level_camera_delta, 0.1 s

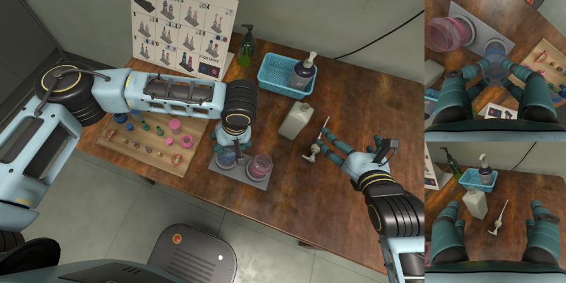R 354 490 225, 13 47 87, 99 0 -15, 112, tips 19 -66 131, 19 66 131, -19 66 131, -19 -66 131. L 52 546 238, 0 100 6, -99 1 -15, 19, tips 19 18 131, 19 -18 130, -19 -17 130, -19 18 130. Base. Camera 711, 1 91 41, 100 -1 0

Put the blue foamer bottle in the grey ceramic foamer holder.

R500500500t500500500i500500500m500500500r500500500 L500505499500500500485t499492498i501513496m501514494r501486495 B500500500
